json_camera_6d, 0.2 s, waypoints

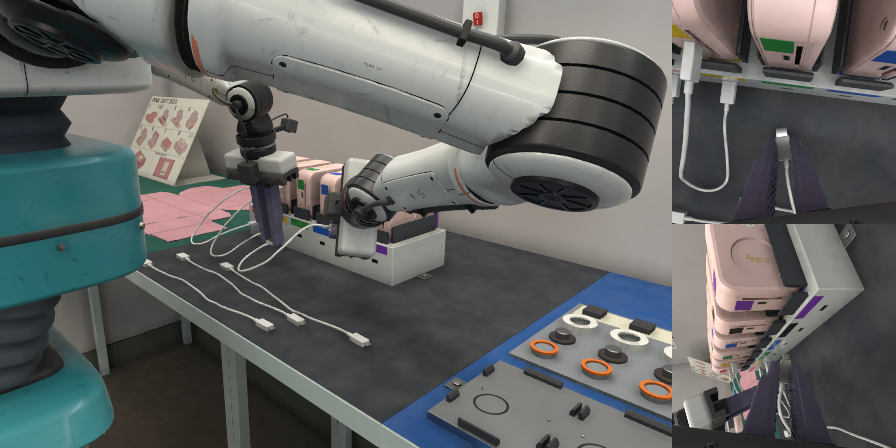R 3 6 848, -19 18 96, -8 98 -20, 12. L -121 24 992, 9 90 42, 86 14 -50, 15. Base. Camera 349, 0 -96 -28
{"right": {"position": [0.003, 0.006, 0.848], "rotation": [0.978, 0.118, 0.172, -0.082, 0.976, -0.199], "gripper": 0.012}, "left": {"position": [-0.121, 0.024, 0.992], "rotation": [0.506, -0.404, 0.762, 0.858, 0.139, -0.495], "gripper": 0.015}, "base": [0.000, 0.000, 0.000]}

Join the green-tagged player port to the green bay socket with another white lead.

{"right": {"position": [-0.010, -0.003, 0.858], "rotation": [0.964, 0.064, 0.260, -0.051, 0.997, -0.058], "gripper": 0.000}, "left": {"position": [-0.116, 0.024, 1.001], "rotation": [0.598, -0.387, 0.702, 0.794, 0.165, -0.585], "gripper": 0.000}, "base": [0.000, 0.000, 0.000]}
